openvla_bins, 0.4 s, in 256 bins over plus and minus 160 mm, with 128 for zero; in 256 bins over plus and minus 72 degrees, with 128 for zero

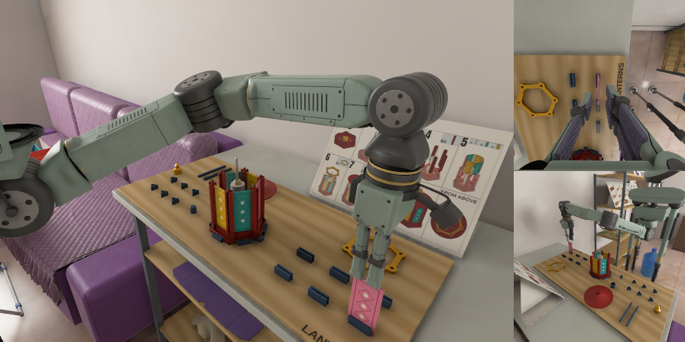R 174 144 463, -1 90 43, -70 30 -65, 22. Base. Camera 480, 0 -90 -43

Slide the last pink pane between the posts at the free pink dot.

128 133 130 128 128 128 47 128 128 128
